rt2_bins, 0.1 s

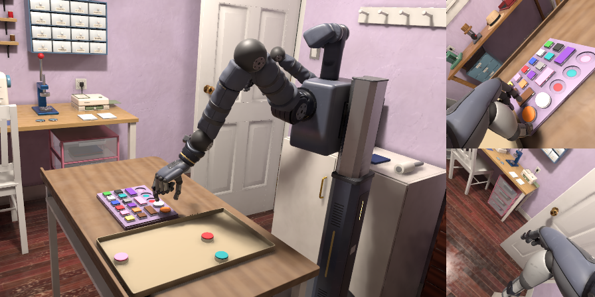R 541 -184 313, 0 0 -100, 100 0 0, 96, tips 15 -12 123, 21 106 124, 4 106 125, -13 107 122, -28 104 102. L 237 631 68, 0 0 -100, -43 -90 0, 30, tips 15 -16 125, 15 -78 126, 7 -44 73, -10 -40 63, -21 -39 58. Camera -649 1389 616, 63 -72 -30, -73 -67 8

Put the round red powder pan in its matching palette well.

0 128 128 128 128 128 128 0 128 128 128 128 128 128 128 128 128 128 128 128 128 128 128 109 129 129 128 128 120 175 128 128 128 128 128 128 128 128 128 128 128 129 128 128 128
